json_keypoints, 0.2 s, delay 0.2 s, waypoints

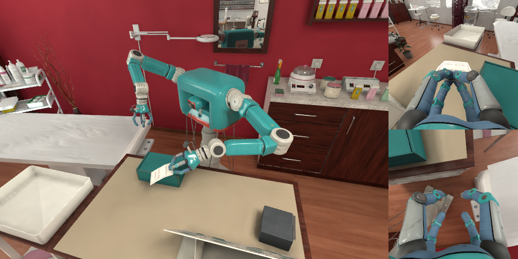R 455 -119 181, 21 10 -97, -32 -93 -17, 51, tips 0 -32 123, 32 0 123, 0 32 123, -33 0 123. L 559 332 204, 83 -45 -33, -13 -73 67, 0, tips 0 6 122, 7 0 122, 0 -6 122, -7 0 121. Base. Camera 875 882 817, -53 -64 -56, -76 65 -4
{"right": {"points": [430.0, -131.7, 297.2, 466.5, -85.9, 186.6, 443.8, -152.6, 174.5], "thumb": [0.0, -32.4, 123.4], "index": [32.1, 0.0, 123.0], "middle": [0.0, 32.4, 123.2], "ring": [-32.6, 0.0, 123.0]}, "left": {"points": [459.3, 385.1, 242.6, 558.1, 324.2, 210.2, 560.7, 338.9, 196.9], "thumb": [0.0, 6.4, 121.8], "index": [6.9, 0.0, 121.6], "middle": [0.0, -6.3, 122.5], "ring": [-7.3, 0.0, 121.5]}, "base": [0.0, 0.0, 0.000]}

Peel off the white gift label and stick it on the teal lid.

{"right": {"points": [430.2, -132.1, 297.2, 466.5, -86.6, 186.4, 444.0, -153.1, 174.6], "thumb": [0.0, -32.6, 123.5], "index": [32.4, 0.0, 123.1], "middle": [0.0, 32.9, 123.1], "ring": [-32.9, 0.0, 123.1]}, "left": {"points": [460.7, 385.6, 243.9, 558.4, 323.8, 210.4, 561.2, 338.5, 197.2], "thumb": [0.0, -0.2, 117.6], "index": [-4.3, 0.0, 114.8], "middle": [-2.0, 6.7, 114.5], "ring": [3.0, 0.0, 115.3]}, "base": [0.2, -8.9, 0.197]}
